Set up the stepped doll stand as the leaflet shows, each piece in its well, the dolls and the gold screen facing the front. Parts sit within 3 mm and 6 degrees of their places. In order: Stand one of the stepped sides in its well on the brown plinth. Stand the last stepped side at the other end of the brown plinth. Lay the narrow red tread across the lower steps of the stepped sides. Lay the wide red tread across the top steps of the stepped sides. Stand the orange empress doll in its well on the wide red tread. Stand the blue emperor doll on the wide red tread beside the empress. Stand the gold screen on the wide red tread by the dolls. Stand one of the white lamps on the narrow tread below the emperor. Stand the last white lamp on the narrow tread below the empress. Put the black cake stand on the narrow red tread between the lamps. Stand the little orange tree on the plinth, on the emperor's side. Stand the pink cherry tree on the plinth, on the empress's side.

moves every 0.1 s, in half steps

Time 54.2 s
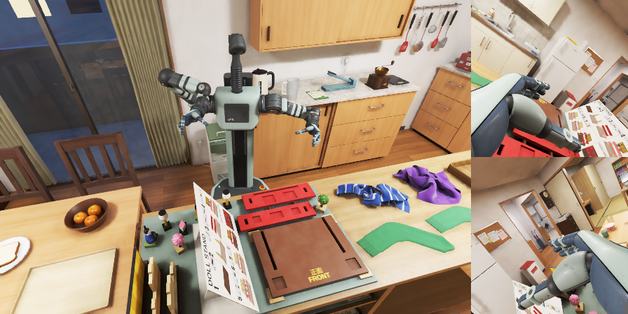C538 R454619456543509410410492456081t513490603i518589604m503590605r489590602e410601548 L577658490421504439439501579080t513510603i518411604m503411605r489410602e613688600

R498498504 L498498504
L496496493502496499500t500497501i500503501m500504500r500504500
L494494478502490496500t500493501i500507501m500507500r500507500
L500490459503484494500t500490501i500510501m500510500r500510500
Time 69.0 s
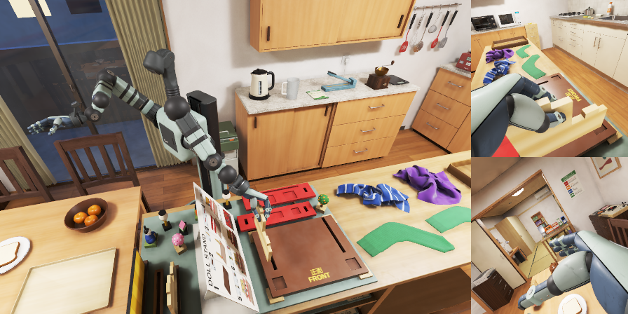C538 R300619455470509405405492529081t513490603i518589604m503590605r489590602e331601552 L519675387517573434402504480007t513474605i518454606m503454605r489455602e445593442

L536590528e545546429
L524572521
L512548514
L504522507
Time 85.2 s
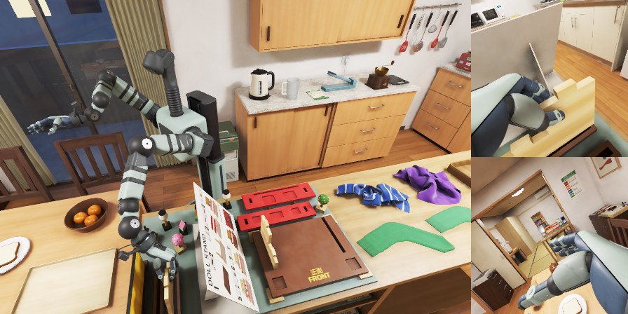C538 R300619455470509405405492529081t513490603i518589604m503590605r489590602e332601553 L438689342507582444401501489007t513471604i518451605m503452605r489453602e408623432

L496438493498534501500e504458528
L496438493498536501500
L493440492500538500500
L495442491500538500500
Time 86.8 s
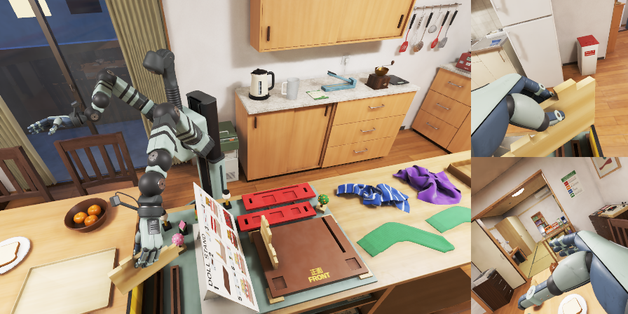C538 R300619455470509405405492529081t513490603i518589604m503590605r489590602e331601553 L430644332453583469444500583007t513471604i518451605m503452605r489453602e435596441

L493442488500538500500
L491440489500538500500
L489440488498536501500
L489442488498532501500
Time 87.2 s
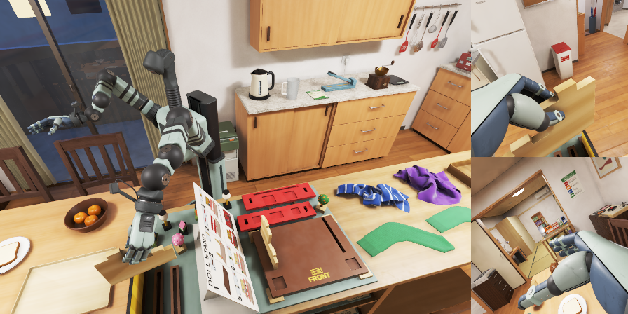C538 R300619455470509405405492529081t513490603i518589604m503590605r489590602e331601553 L428632329447583482467500595007t513471604i518451605m503452605r489453602e447598435

L493454492500524500500
L497468495500516500500
L498482501
hold
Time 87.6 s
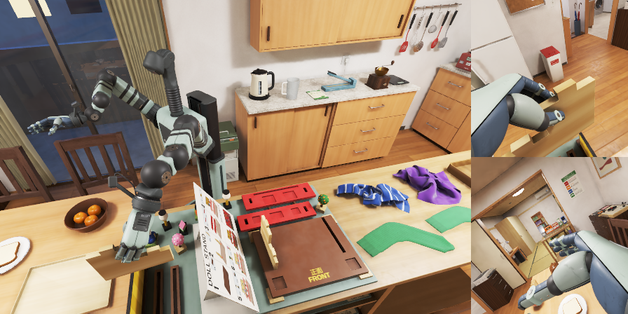C538 R300619455470509405405492529081t513490603i518589604m503590605r489590602e331601553 L427627328445583487477500597007t513471604i518451605m503452605r489453602e454603430

hold
L500496504
hold
hold
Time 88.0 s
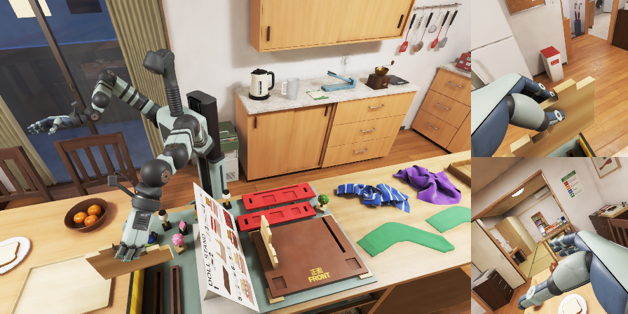C538 R300619455470509405405492529081t513490603i518589604m503590605r489590602e331601553 L427626328445583487477500597007t513471604i518451605m503452605r489453602e454602430

hold
B497502500
Lt498486495m500503499r501503498 B492505500
B486508500
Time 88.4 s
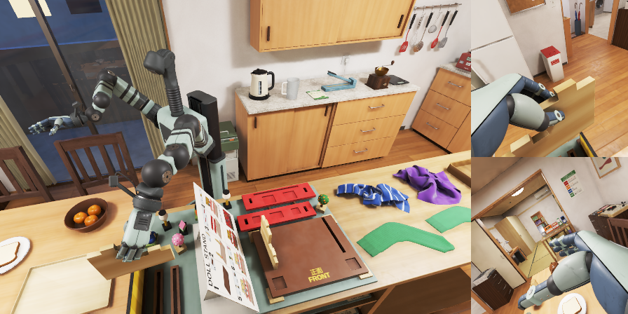C538 R301619455470509405405492529081t513490603i518589604m503590605r489590602e333601553 L428627328445583487477500597007t513471604i518451605m503452605r490453602e456602430

B480511500
B474515499
Lr500502499 B468518499
B464521499
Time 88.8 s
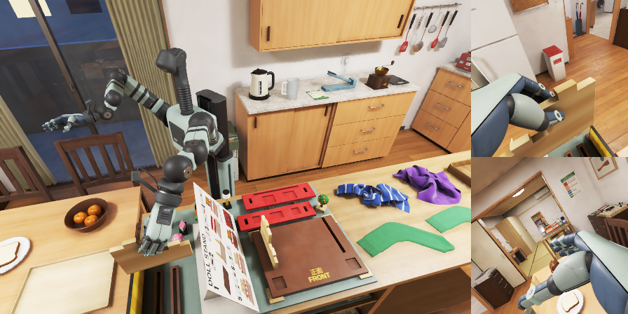C538 R315619459470509405405492529081t513490603i518589604m503590605r489590602e345601556 L442626332445583487477500597007t512471604i518451605m503451605r490453602e467602433

B459523500
B455526499
B450529499
B446531499
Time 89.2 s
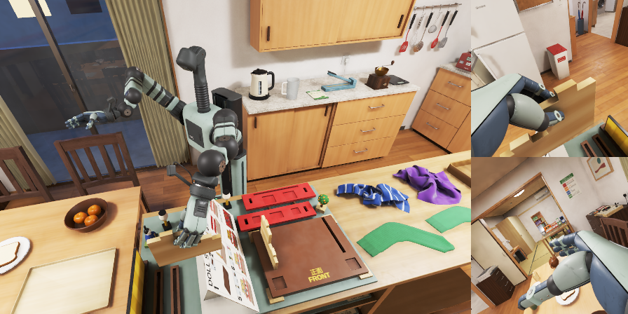C538 R336619465470509405405492530081t513490603i518589604m503590605r489590602e365601561 L463627337445583487477500597007t512471604i518451605m503451605r490452602e487602438

B443533499
B440534499
B438535499
B436537499
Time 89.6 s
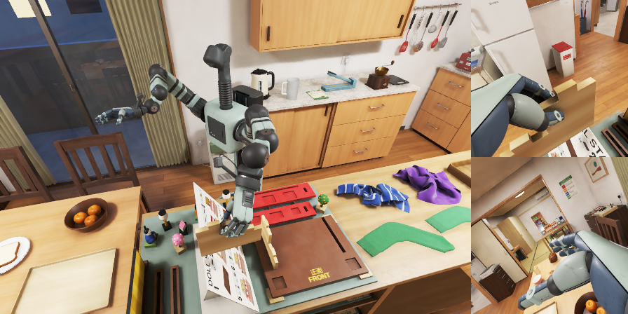C538 R365619472470509405405492530081t513490603i518589604m503590605r489590602e393601568 L491627344445583487477500597007t512471604i518451605m503451605r490452602e515602444

B436538499
B435538499
B434537499
B434537499
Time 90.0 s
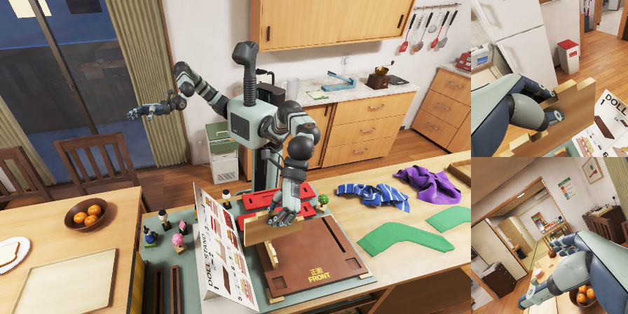C538 R392619478469509405405492530081t513490603i518589604m503590605r489590602e424601575 L517627350445583488477499597007t512471604i518451605m503451605r490452602e545602451

B436537499
B438536499
B439535499
B441533499
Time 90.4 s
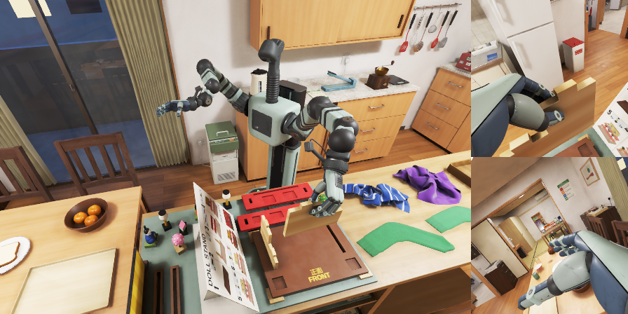C538 R425619486469509405405492530081t513490603i518589604m503590605r489590602e454601583 L550627357445583488478500598007t512471604i518451605m503451605r490452602e575602458

B445532499
B449530499
B452528499
B456525499
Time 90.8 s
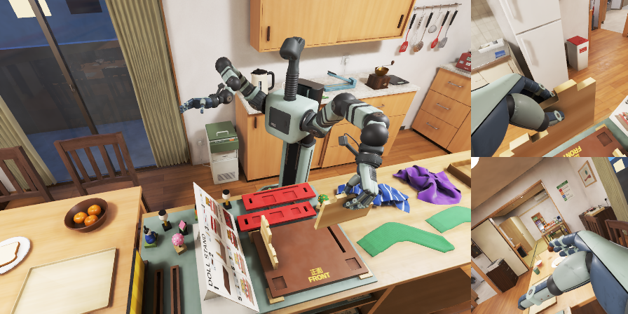C538 R448619492469509405405492531081t513490603i518589604m503590605r489590602e479601588 L573627363445583488478500598007t512471604i518451605m503451605r490452602e599602463

B461522499
B467519500
B472516500
B477513500
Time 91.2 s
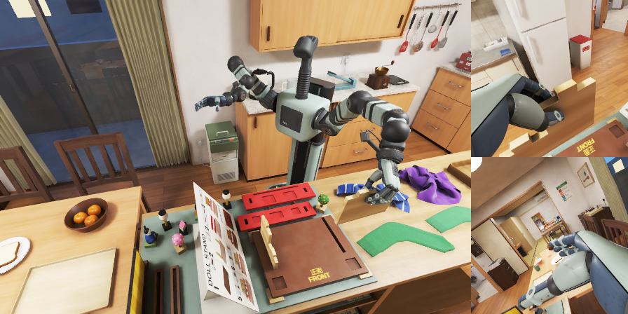C538 R464619496469509405405492531081t513490603i518589604m503590605r489590602e495601592 L588627366445583488478500598007t512471604i518451605m503451605r490452602e615602467

Lt500487496i499509497 B483510499
B489506500
hold
hold
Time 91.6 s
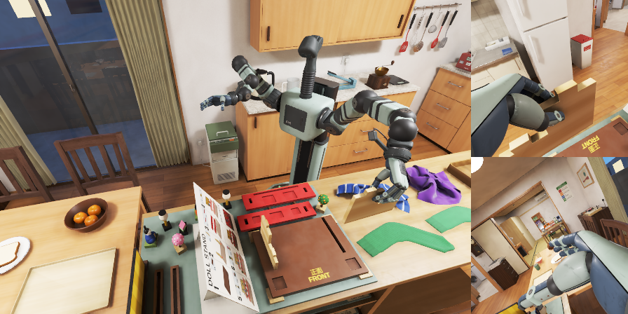C538 R468619497469509405405492531081t513490603i518589604m503590605r489590602e501601594 L593627367445582488478500598007t512472605i517451605m503452605r490453602e621603468

hold
hold
hold
hold
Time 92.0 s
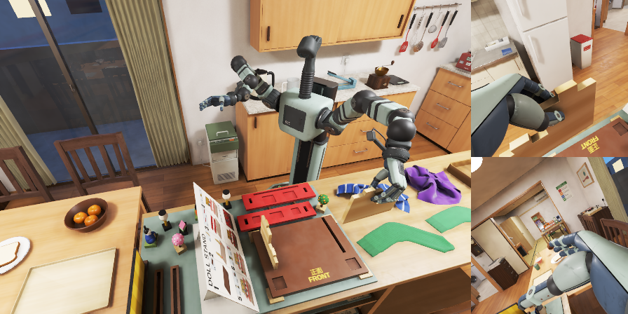C538 R467619497469509405405492531081t513490603i518589604m503590605r489590602e501601594 L592627367445583488478500598007t512472605i517451605m503452605r490453602e621602469

hold
hold
hold
L500508512500506500500
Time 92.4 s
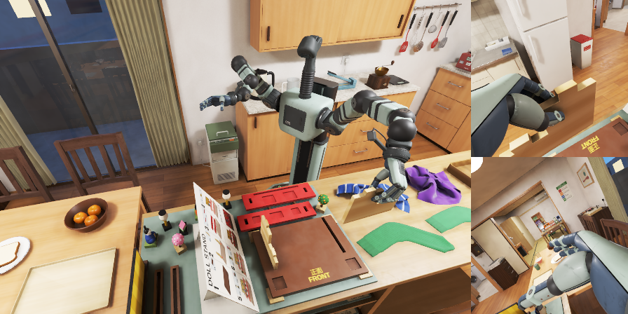C538 R468619497469509405405492531081t513490603i518589604m503590605r489590602e501601594 L592627367445583488478500598007t512472605i517451605m503452605r490453602e621602469

R502498503 L502522520498514501500
L504536528498524501500
L505546534497532499500
L505554536497536499500
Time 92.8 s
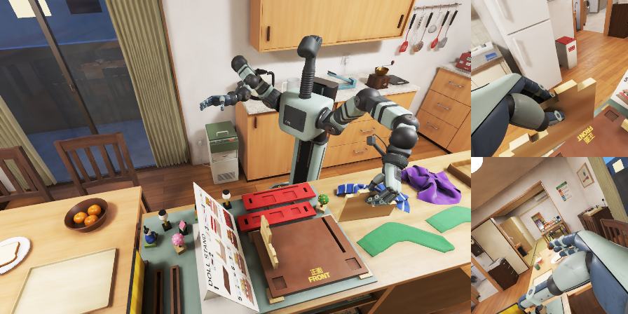C538 R468619497469509405405492531081t513490603i518589604m503590605r489590602e501601594 L593636373444583498497501600007t512472605i517451605m503452605r490453602e624601470

L503554537497538499500
L502552536498540501500
L505550534500540500500
L505550534500540500500
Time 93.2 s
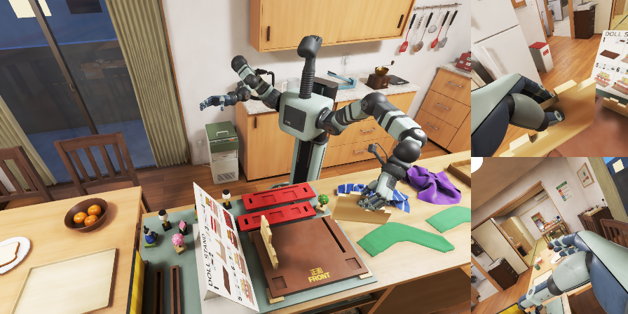C538 R468619497469509405405492531081t513490603i518589604m503590605r489590602e501601594 L594647380445583513525502597007t512472605i517451605m503452605r490453602e631605467

L505548534498540501500
L503548533498540501500
L503546533498538501500
L503546533498538501500
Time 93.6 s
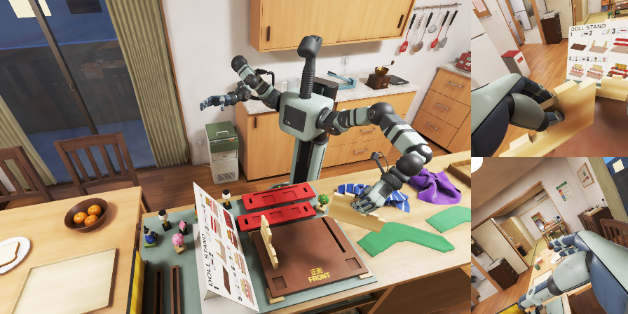C538 R468619497469509405405492531081t513490603i518589604m503590605r489590602e501601594 L595658387450582527551503586007t512472605i517451605m503452605r490453602e637612462

L503546533498540501500
L503546530498540501500t500486495i500508497r500501500
L503546530498540501500
L504548532498538501500
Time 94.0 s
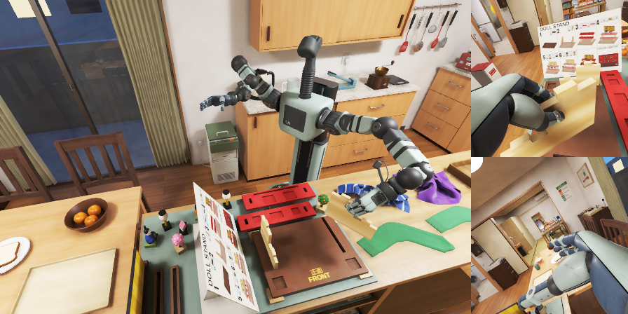C538 R468619496469509405405492531081t513490603i518589604m503590605r489590602e501601594 L596668393459583539574504567007t512471605i517451605m503452605r489452602e642625455

L503548533498538501500
L501550534498540501500m500504498r501503499
L501550534499540503500
L503552533499538503500
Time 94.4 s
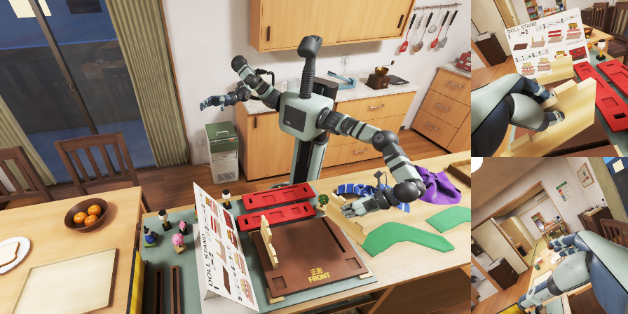C538 R468619497469509405405492531081t513490603i518589604m503590605r489590602e501601594 L597679399471582549590506544007t512471605i517451605m503452605r490453602e645638451

L501554534499538503500
L501556534499538503500
L499554531498534501500
L499544523498526501500
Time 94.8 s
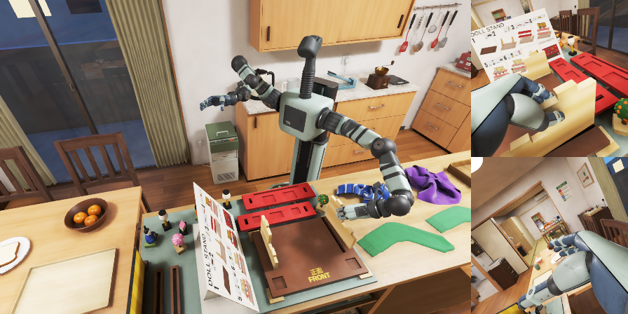C538 R468619497469509405405492531081t513490603i518589604m503590605r489590602e501601594 L597691405483582554598507520007t512471605i517451605m503452605r490453602e645646450

L499530514498518501500
L500514509
hold
L499496505500500500500
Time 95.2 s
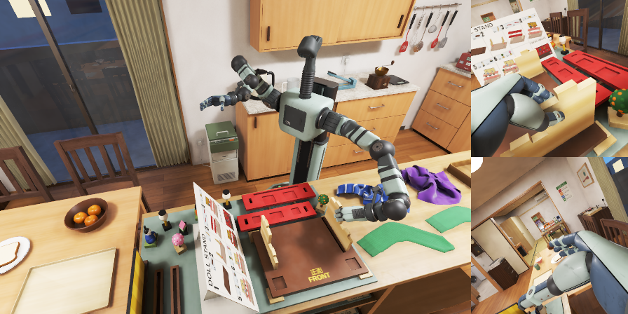C538 R468619497469509405405492531081t513490603i518589604m503590605r489590602e501601594 L598694406486582555599507515007t512471605i517451605m503452605r490453602e645649449

hold
hold
hold
hold
L494500506496498498500
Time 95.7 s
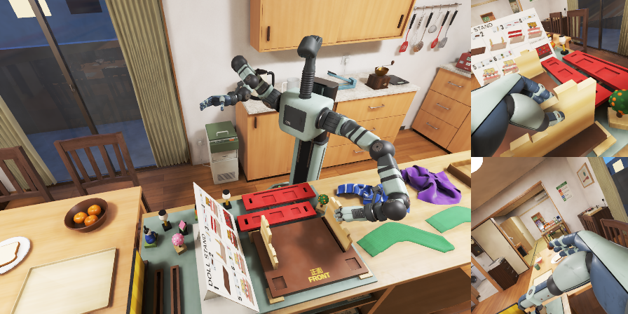C538 R468619497469509405405492531081t513490603i518589604m503590605r489590602e501601594 L597694406486582555599507514007t512471605i517451605m503452605r490453602e644649449

L486502508494496497500
L483502510493496495500
L485502511494496494500
L491502508
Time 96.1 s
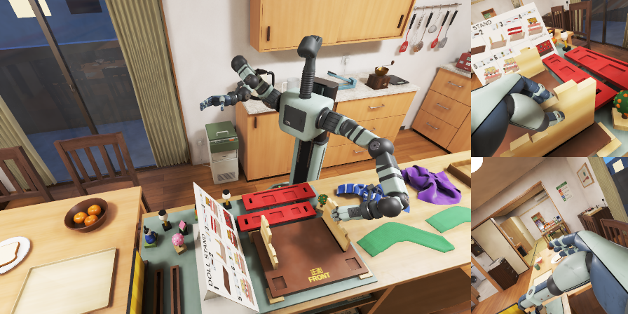C538 R468619497469509405405492531081t513490603i518589604m503590605r489590602e501601594 L594696407488585551598504517007t512471605i517451605m503452605r490453602e642645449

L499504505
L502508503
L500508504
L500506504501500502500
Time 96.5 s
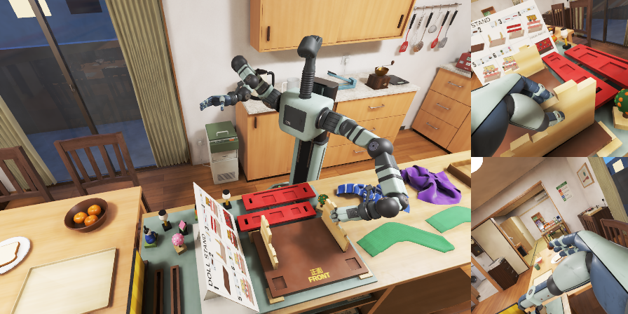C538 R468619496469509405405492531081t513490603i518589604m503590605r489590602e501601594 L594697407488585551598504517007t512471605i517451605m503452605r490453602e641645449

L501504502504500502500
L501502497507500501500
L502500496507500501500
Lt501486495m501503499r500502499
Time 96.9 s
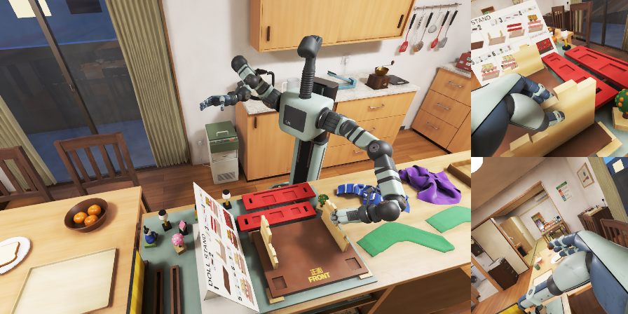C538 R468619497469509405405492531081t513490603i518589604m503590605r489590602e501601594 L594698406487583555598504517007t512471605i517451605m503452605r490453602e642649448

L501498502501500502500
hold
hold
L500502504
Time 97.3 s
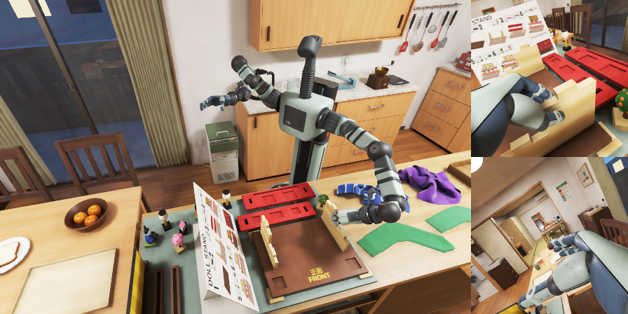C538 R468619497469509405405492531081t513490603i518589604m503590605r489590602e501601594 L594699406486582555598505517007t513471604i517451605m504452605r490453602e642649448

L500508504
L500510504
L500508504t500489497i500506498m500503499r500501500
L500504504t500496499i500502499m500501499
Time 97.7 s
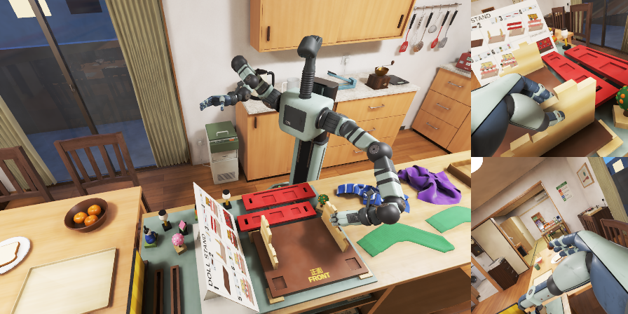C538 R468619497469509405405492531081t513490603i518589604m503590605r489590602e501601594 L594701406486582555598505517007t513471605i518451605m504452606r490453602e642650448

Lt500501500i500499500m500499500r500499500
hold
Lt500501500i500499500m500499500r500499500
Li500499500m500499500r500498500
Lt500503500i500497500m500497500r500497500
Lt500504500i500495500m500494500r500494500
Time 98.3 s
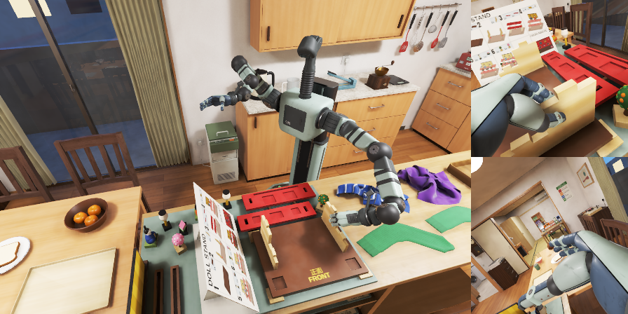C538 R468619497469509405405492531081t513490603i518589604m503590605r489590602e501601594 L594701406486582555598505517012t513474605i518449605m504449605r490450602e642650448

Li500496500r500494500
Lt500501500m500497500
L500498504
hold
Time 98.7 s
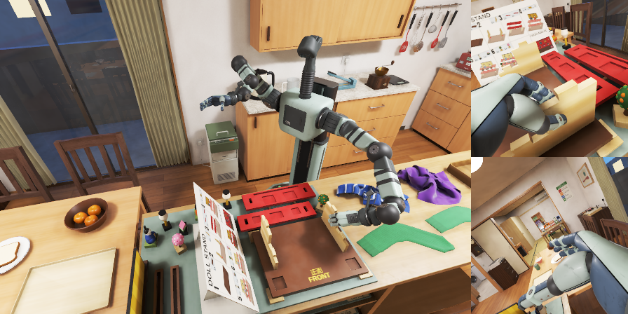C538 R468619497469509405405492531081t513490603i518589604m503590605r489590602e501601594 L594701406486582555598505517020t513477605i518445605m504444605r490444602e642650448

hold
hold
hold
hold
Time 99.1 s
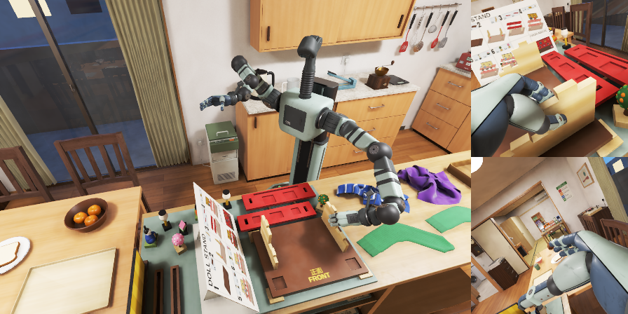C538 R468619497469509405405492531081t513490603i518589604m503590605r489590602e501601594 L594701406486582555598505517019t513477605i518445605m504444605r490444602e642650448

hold
hold
hold
hold
